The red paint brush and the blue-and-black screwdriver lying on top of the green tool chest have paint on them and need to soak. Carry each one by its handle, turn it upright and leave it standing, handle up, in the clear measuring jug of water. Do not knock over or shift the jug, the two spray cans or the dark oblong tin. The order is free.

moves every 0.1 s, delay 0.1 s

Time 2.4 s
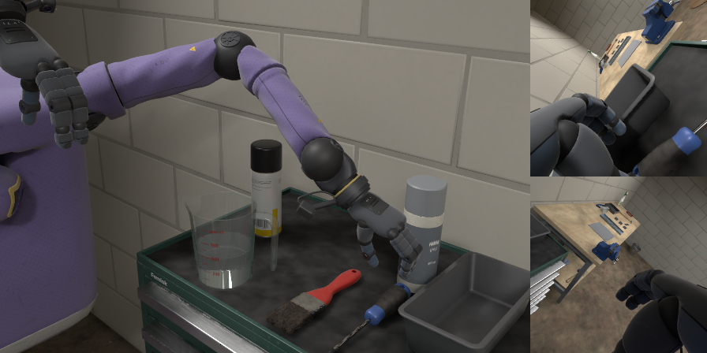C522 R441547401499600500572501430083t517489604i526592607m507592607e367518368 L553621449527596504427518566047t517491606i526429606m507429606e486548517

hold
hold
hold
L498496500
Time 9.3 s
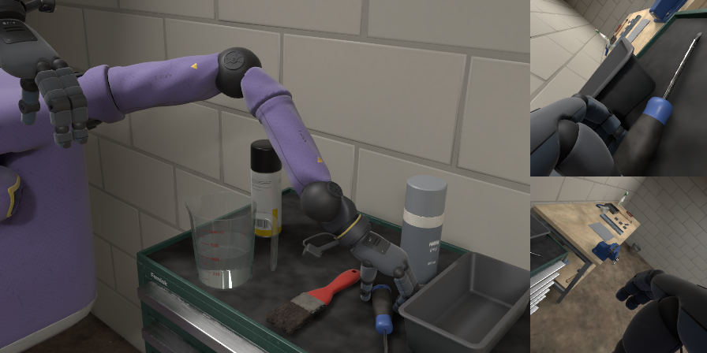C522 R441547401500600500572501430083t517489604i526592607m507592607e367518368 L554637447524597505417518553044t513509605i526449607m507449607e488553505

L498499500499499500500t504489502i500494501m500495501
L498498500t504477500i500475498m500479499
L497496500499499500500t504474499i500472497
L498497501499497501500t504475496i500483498m500486499
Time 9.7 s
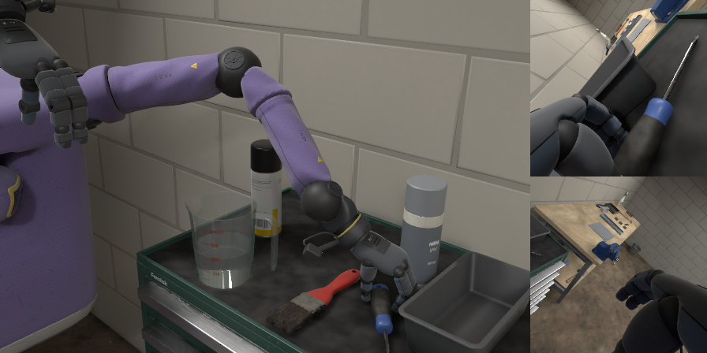C522 R441547401500600500572501430083t517489604i526592607m507592607e367518368 L554637447524597505416518552042t515502606i526445608m507445608e488553505

L498497501498495501500t502488497i500496500
L497497500497493502500t501500500
L497498500496492504500t499507502
L497498500496491504500t499508502i500501500
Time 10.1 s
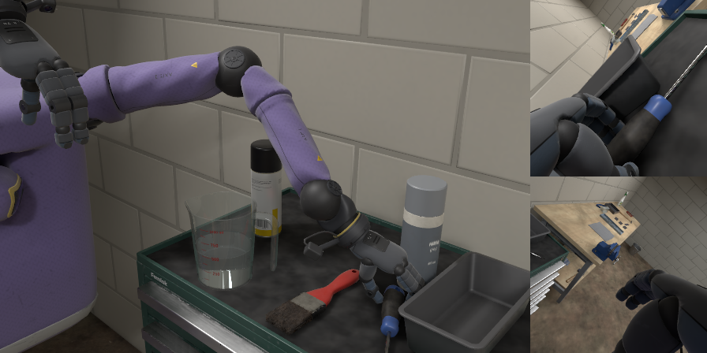C522 R441547401499600500572501430083t517489604i526592607m507592607e367518368 L554637447521598504412517545035t518481603i526430606m507430606e488553505

L497498501496490504500
L497499501496490504500
L498499501497491504500
L497499501497493504500
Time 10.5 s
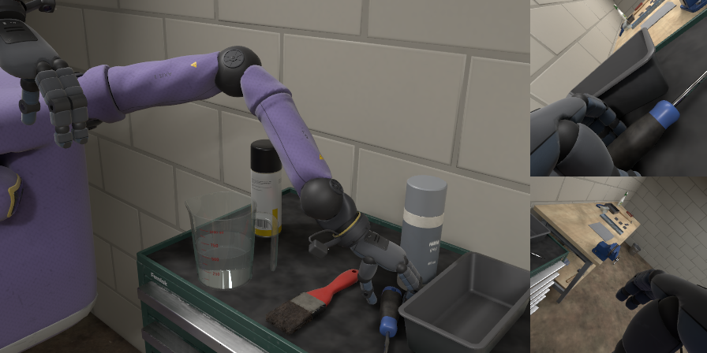C522 R441547401499600500572501430083t517489604i526592607m507592607e367518368 L553637447515599500406514531042t517488605i526431607m507431607e488553504

L497498500498495503500
L498499500498496501500
L498499500499498500500t500495500i500505500m500505500
L498500501t500494500
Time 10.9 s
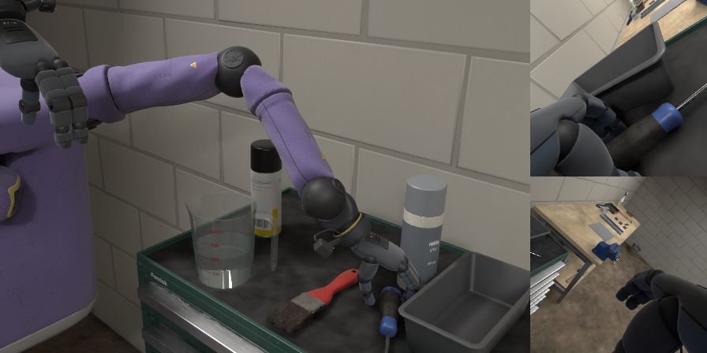C522 R441547401499600500572501430083t517489604i526592607m507592607e367518368 L553637447510599497403511522042t517488605i526431607m507431607e488553504

Li500505500m500505500
Lt500496500i500505500m500505500
L498499500t500497500i500505500m500505500
Lt500502500i500500499m500505500
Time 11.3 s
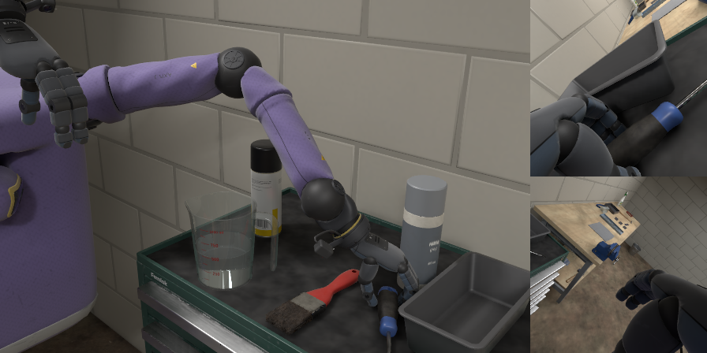C522 R441547401499600500572501430083t517489604i526592607m507592607e367518368 L553637447510599497403511522032t517484605i526436607m507436607e488553504

Li500499500m500506500
L498499500
hold
Lm500506499
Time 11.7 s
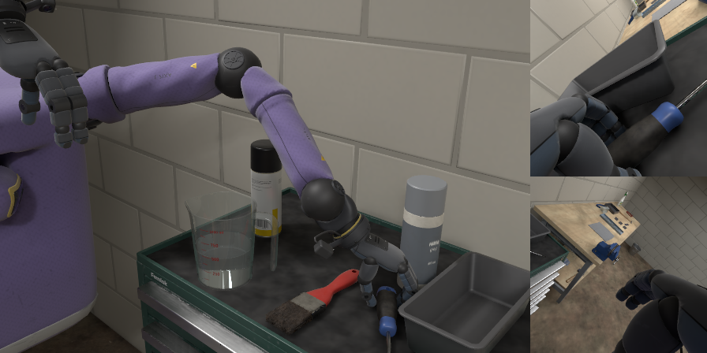C522 R441547401499600500572501430083t517489604i526592607m507592607e367518368 L553637447510599497403511522032t517486605i526438607m507438607e488553504

hold
hold
Lt500495500i500504499m500502499
Lt501483497i500511496m500506498
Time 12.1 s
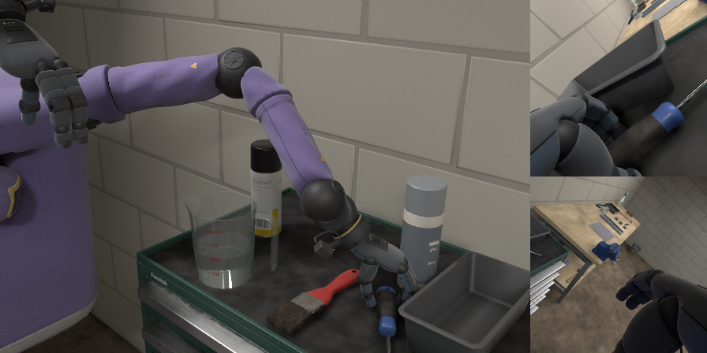C522 R441547401499600500572501430083t517489604i526592607m507592607e367518368 L553638447510599497403511522031t517486605i526439607m507439607e488553504

Lt502473493i500518493m500510497
Lt502471491i500520492m500511497
Lt504471491i500520492m500511497
Li500520492m500511497
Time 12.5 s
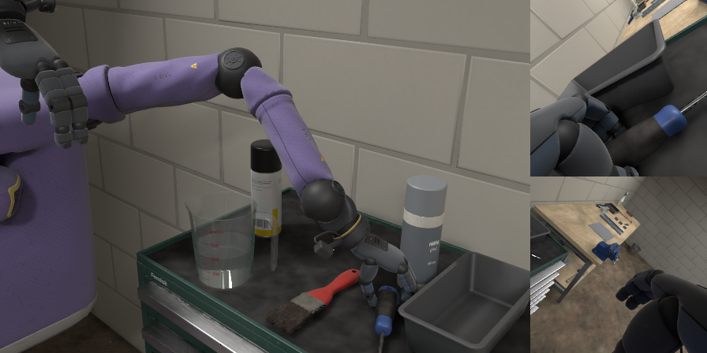C522 R441547401499600500572501430083t517489604i526592607m507592607e367518368 L553638447510599497403511522025t514482605i526441606m507441606e488553504

L498496500t507472491
L493486501500501499500t508471491
L487473502500502498500
L482461502501505495500
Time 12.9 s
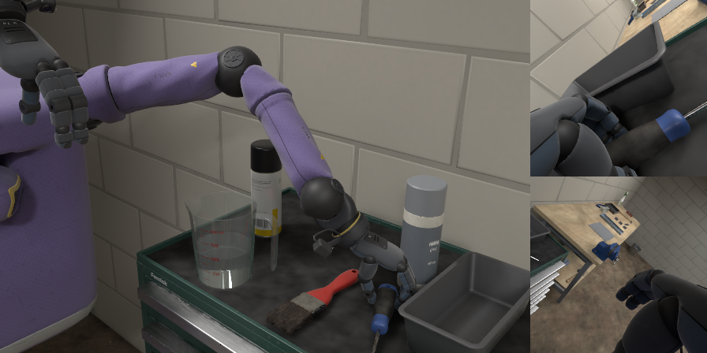C522 R441547401499600500572501430083t517489604i526592607m507592607e367518368 L552636447511599497403511522025t513482605i526442606m507442606e488552505

L481455502502509492500
L485460502503512490500t509470490
L489466501503513489500
L491469501503513488500
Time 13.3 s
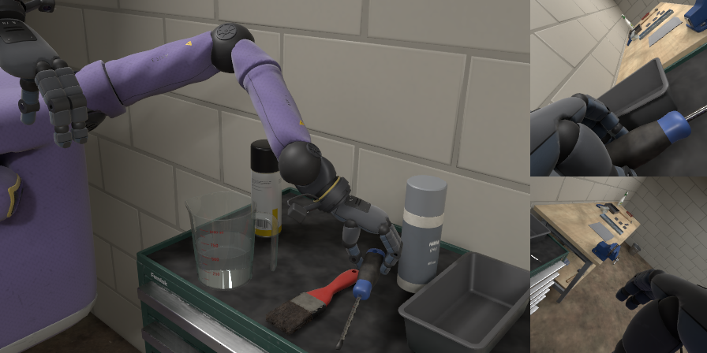C522 R441547401500600500572501430083t517489604i526592607m507592607e367518368 L545619448521598498408521534025t513483605i526443606m507443606e485543516

L491469500503514488500
L491469500502514488500t510470490
L491469501502514488500
L491469502503513488500
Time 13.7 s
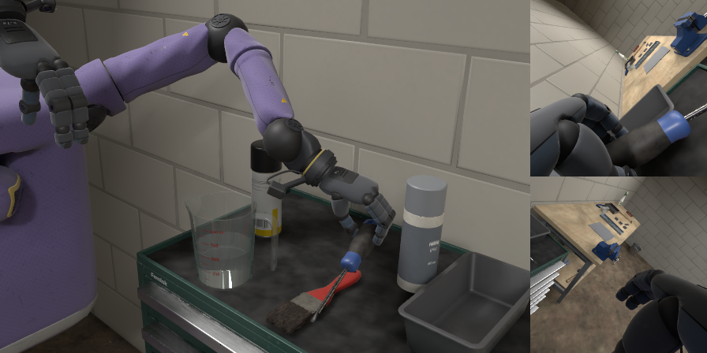C522 R441547401499600500572501430083t517489604i526592607m507592607e367518368 L543606448538592495423534553025t514483605i526442606m507442606e481541526

L491469501503513488500
L491469501503514488500
L491469501503514488500
L491469502503513488500t511470489m500510496
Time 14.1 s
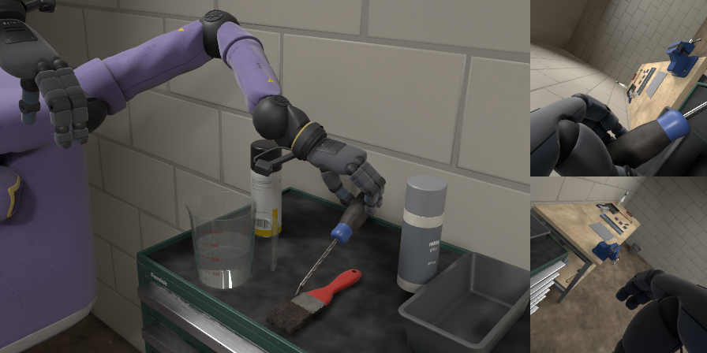C522 R441547401499600500572501430083t517489604i526592607m507592607e367518368 L540593448553584490443544569025t514483605i526442606m507442606e477540535

L491470502502514488500
L491470502502514488500
L491470502503513489500
L491469502503513488500
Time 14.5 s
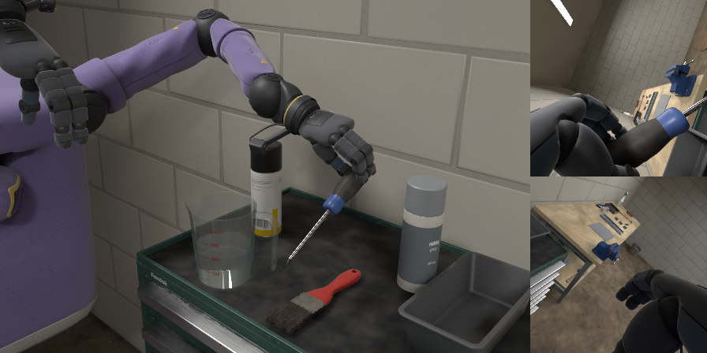C522 R441547401499600500572501430083t517489604i526592607m507592607e367519368 L537580448564574480468550581025t516483605i526442606m507442606e473540543

L491469501503514488500
L492470502503514488500
L492469502503514488500
L491470502503513488500
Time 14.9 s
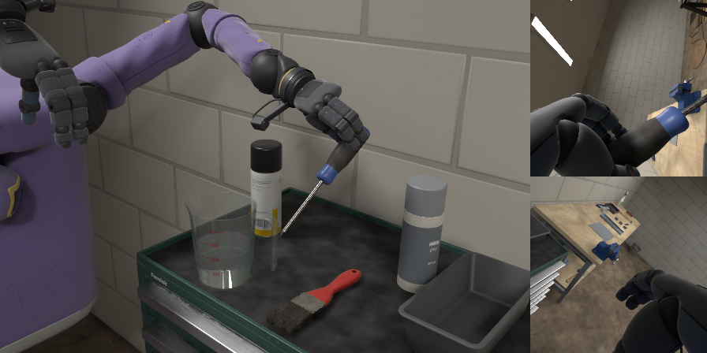C522 R441547401499600500572501430083t517489604i526592607m507592607e367519368 L534567448571563469495549587025t517483605i526442606m507442606e468537547

L489471502503513488500
L487475504502514488500
L484478506502514489500
L481482508503514489500
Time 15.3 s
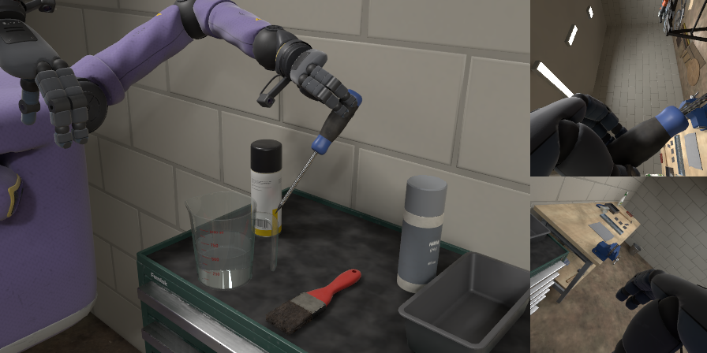C522 R441547401499600500572501430083t517489604i526592607m507592607e367519368 L530555449574551456522544587025t517483605i526442606m507442606e464533550

L478484509503513488500
L474489510503513488500
L470492512503514488500
L467496514503514488500
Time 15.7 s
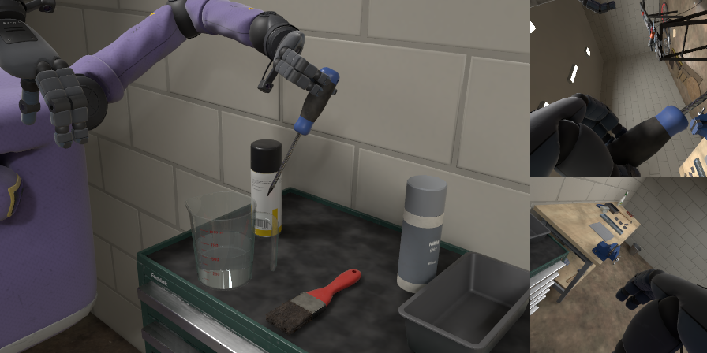C522 R441547401499600500572501430083t517489604i526592607m507592607e367519368 L521549452572540443546534582025t517483605i526442606m507442606e458533556

L464499516503514488500
L461503518503513488500
L458506519503513488500
L456508519503514489500
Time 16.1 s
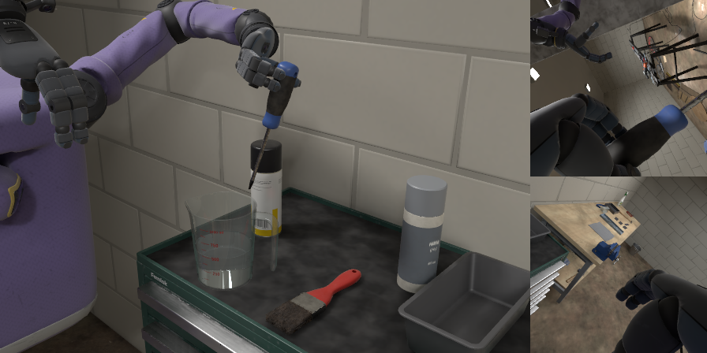C522 R441547401499600500572501430083t517489604i526592607m507592607e367519368 L506548459564530429568521571025t517483605i526442606m507442606e450538564

L458508518503513490500i500518493
L464507515503511491500
L471506512502509492500
L482503507
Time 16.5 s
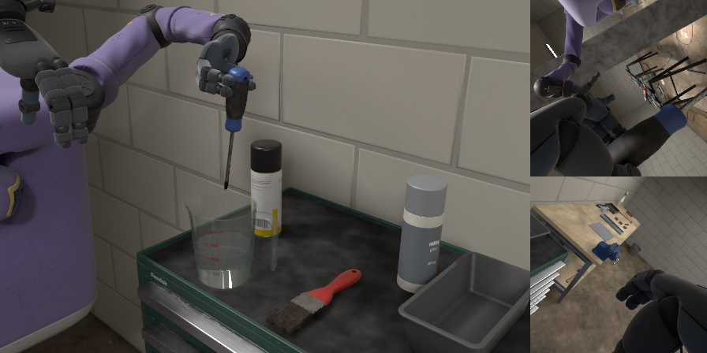C522 R441547401499600500572501430083t517489604i526592607m507592607e367519368 L489552466554523419582506557026t518483605i526442606m507442606e439541571

L493500502501502499500
hold
hold
L499513499501500500500
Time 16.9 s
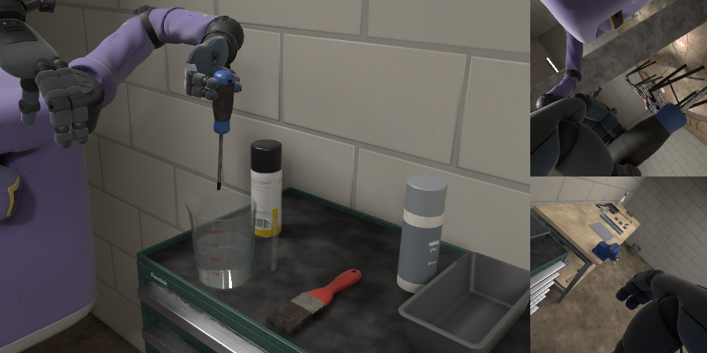C522 R441547401499600500572501430083t517489604i526592607m507592607e367519368 L485553468551522417585502553026t518483605i526442606m507442606e436541573

L500528498
L500537497502500500500
L500541497503500500500
L500542498503499501500
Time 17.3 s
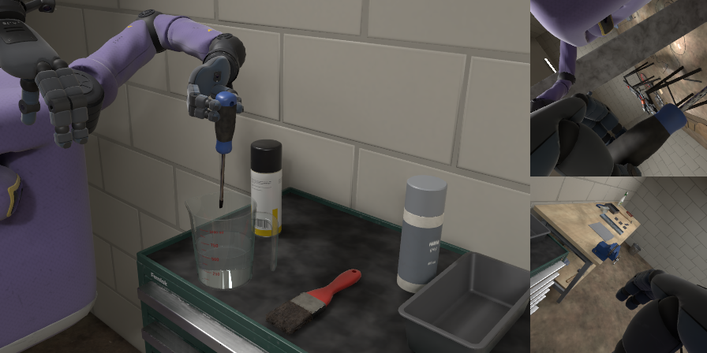C522 R441547401499600500572501430083t517489604i526592607m507592607e367519368 L485564467551523417585501552026t518483605i526442606m507442606e439544573

L499540498503499501500
L499537497503500501500
L500533497503500501500
L501529496504500501500t506469490
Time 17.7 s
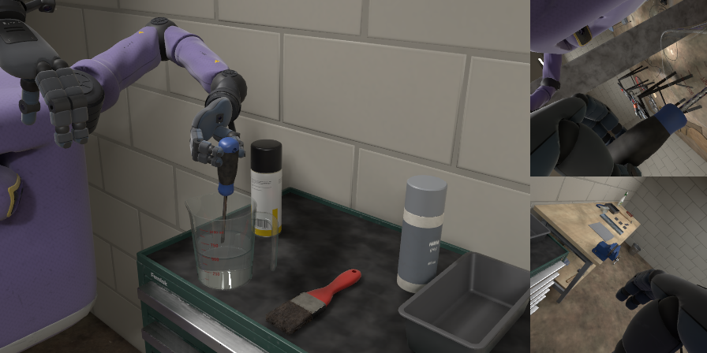C522 R441547401500600500572501430083t517489604i526592607m507592607e367519368 L485582466551527418585500553026t518483605i526442606m507442606e444548572

L501526495504500501500
L500522496503500501500
L499516497502499501500t505477494i500514495m500508497
L498508499t502492499i500505499m500503499
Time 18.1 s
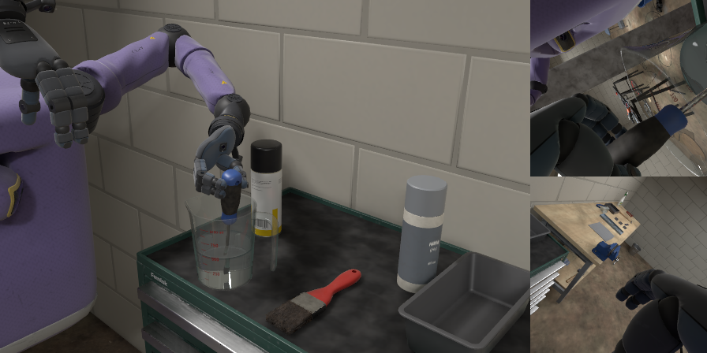C522 R441547401499600500572501430083t517489604i526592607m507592607e367519368 L486595464550532420585499553026t517483606i526442606m507442606e449551570

Lt501501500i500499500m500499500
Lt502503500i500496500m500497500
L499502501501500500500t503504500i500495500m500495500
Lt502513499i500483500m500484500
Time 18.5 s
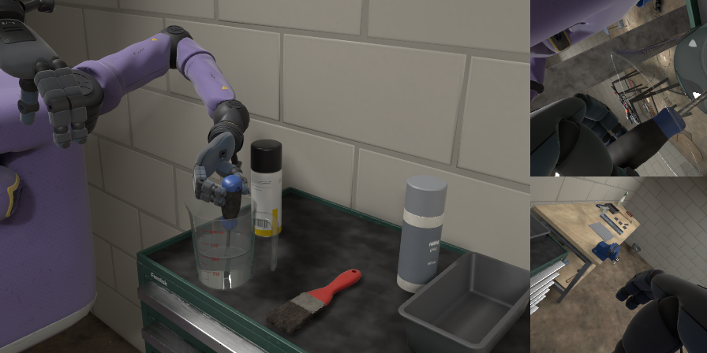C522 R441547401500600500572501430083t517489604i526592607m507592607e367519368 L486597464551533420585499553030t516486606i526440607m507440607e450552569

Lt500511500
Lt499507500i500489500m500489500
Lt499501500
hold
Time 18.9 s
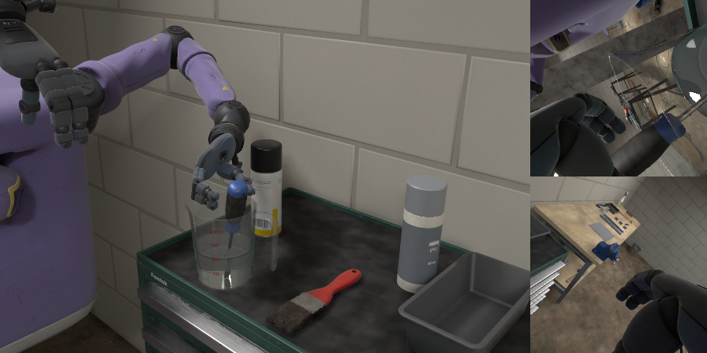C522 R441547401499600500572501430083t517489604i526592607m507592607e367519368 L486597464551533420585499553055t517496606i526425607m507425607e450552569

Lt500499500
Lt500499500
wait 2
L495484506
L492468511
L494460514500499501500
L501459515500497503500
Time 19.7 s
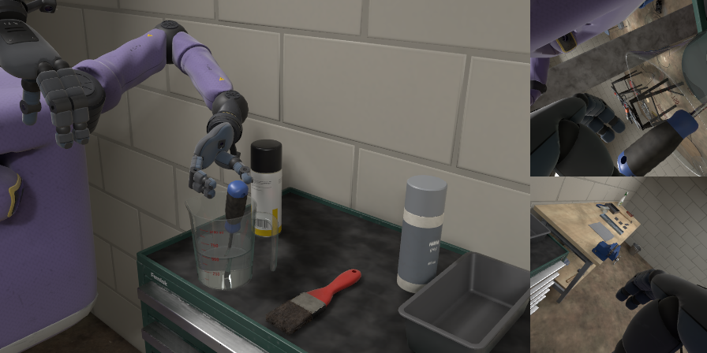C522 R441547401499600500572501430083t517489604i526592607m507592607e367519368 L485591466551533420585499553055t517495606i526425607m507425607e446548571

L517461516501493506500
L531465515501490509500t500495500i500505500m500505500
L535473512500488511500t500492500m500503500
L533482509500486512500t500496500m500504500e507491493
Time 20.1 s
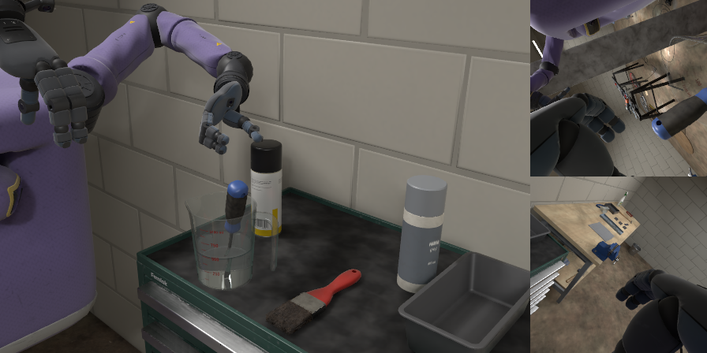C522 R441547401500600500572501430083t517489604i526592607m507592607e367519368 L493575473555539426579505561053t517494606i526425607m507425607e439540571

L528491505501486512500t500490499i500507499m500504499e509493493
L524499502501486512500t500501500i500501500m500501500e511493492
L521505500501486512500
L519508499501486512500
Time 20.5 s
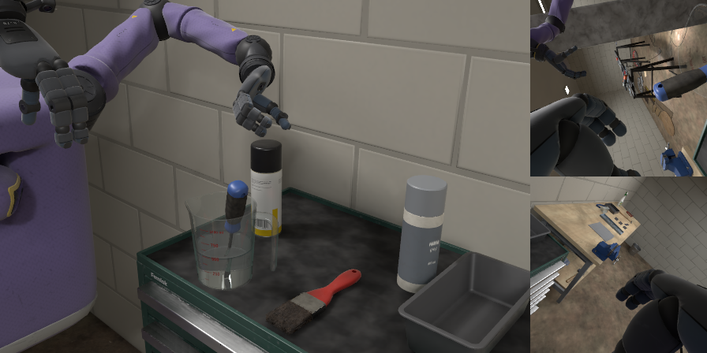C522 R441547401499600500572501430083t517489604i526592607m507592607e367518368 L507571476560551439562518576039t517486605i526431606m507431606e442536568

L519510498501486512500
L518510498501486512500
L519509498501486512500
L519509498501486512500
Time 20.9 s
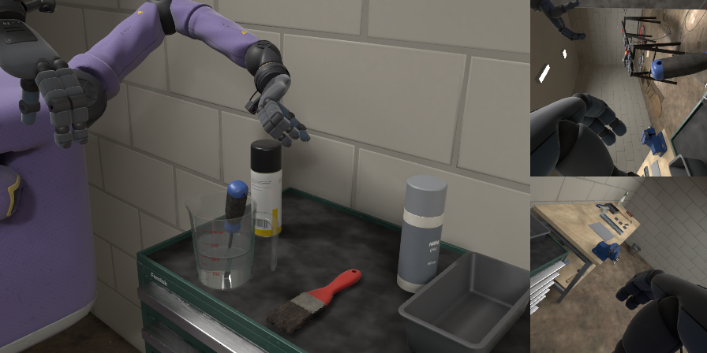C522 R441547401499600500572501430083t517489604i526592607m507592607e367518368 L516576476561564453540526588045t517490606i526430607m507430607e447532563

L519510498501486512500
L518510498501486512500
L519509498501486512500
L519509498501486512500
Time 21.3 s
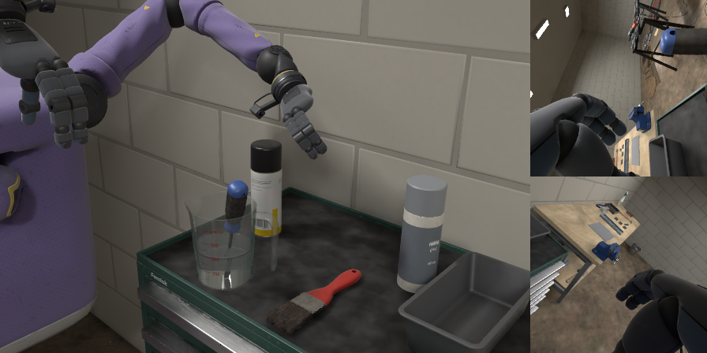C522 R441547401499600500572501430083t517489604i526592607m507592607e367518368 L525582476556576467515530594045t517490606i526430607m507430607e453527556

L519510498501486512500
L519510498501487512500
L518510497501487512500
L517512497501486512500
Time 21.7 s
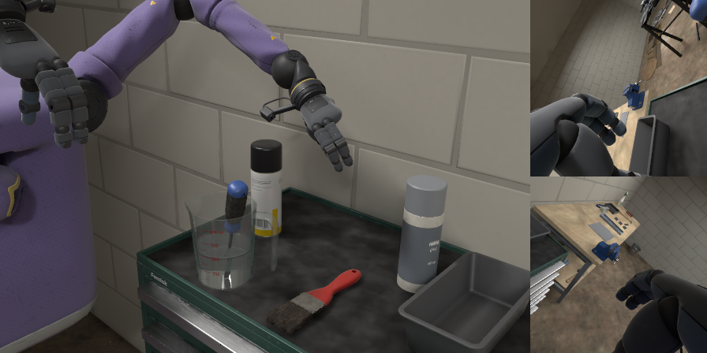C522 R441547401500600500572500430083t517489604i526592607m507592607e367518368 L534587475546586480489528595045t517490606i526430607m507430607e460523546

L514514497501486512500
L512517496501486512500
L509520495501486512500
L506523495501486512500
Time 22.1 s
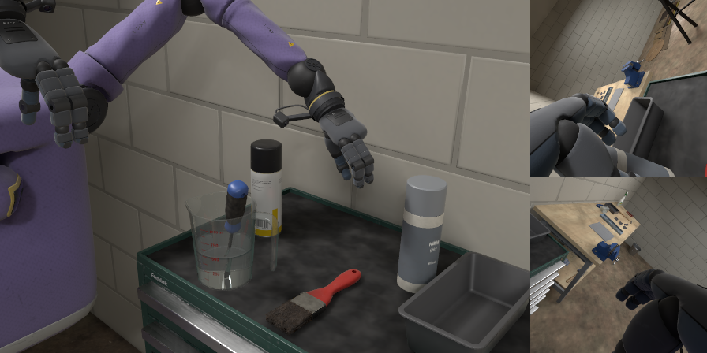C522 R441547401500600500572500430083t517489604i526592607m507592607e367518368 L541594474532594490464522591045t517490606i526430607m507430607e466519532

L503527494501486512500
L500530493501486512500
L497532493501487511500
L494532493501488511500
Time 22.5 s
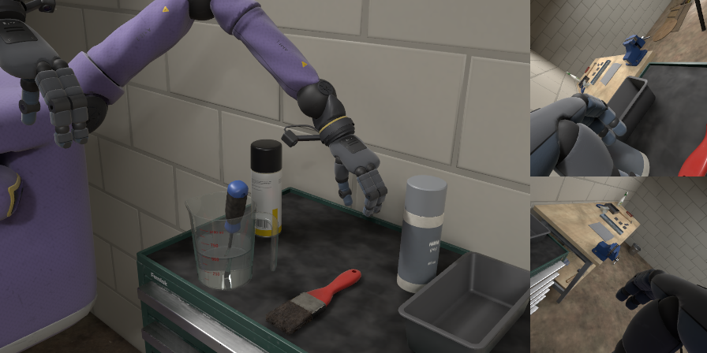C522 R441547401500600500572501430083t517489604i526592607m507592607e367518368 L543607472515599497442511581045t517490606i526430607m507430607e472521519

L494529494501489510500
L495522495501491507500
L496512497500495504500
hold
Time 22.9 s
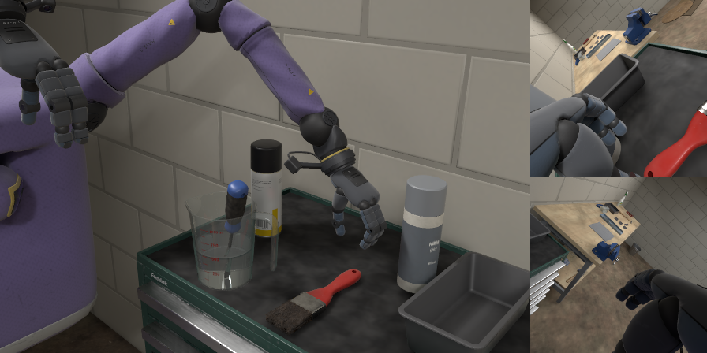C522 R441547401499600500572501430083t517489604i526592607m507592607e367518368 L541620470501600500429501570045t517490606i526430607m507430607e477525509

hold
L498498500
L498501500
L497513499501500499500
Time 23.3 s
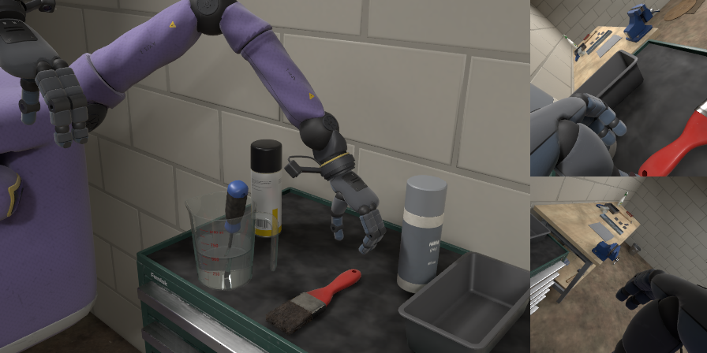C522 R441547401500600500572501430083t517489604i526592607m507592607e367518368 L541621469500600499428500569045t517490606i526430607m507430607e477525509

L496525497502499499500
L496529497501499499500
L496527498t500495500i500505500m500505500
L496522499500500499500
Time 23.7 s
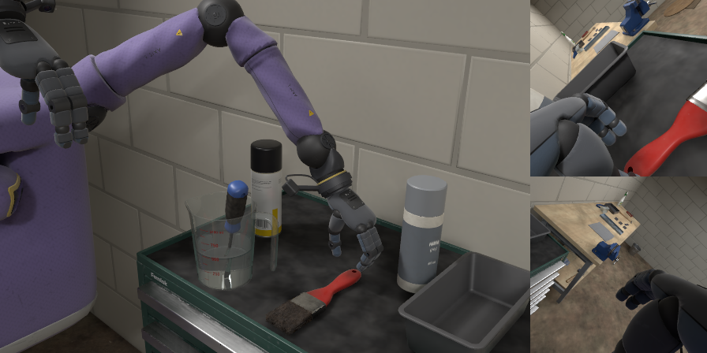C522 R441547401499600500572501430083t517489604i526592607m507592607e367518368 L540631468501600501427500569045t517490606i526430607m507430607e481532511

L497516499i500505500m500505500
L498508499t500496500i500505500m500505500
L498502500t500496500i500505500m500505500
L498499500t500496500i500505500m500505500
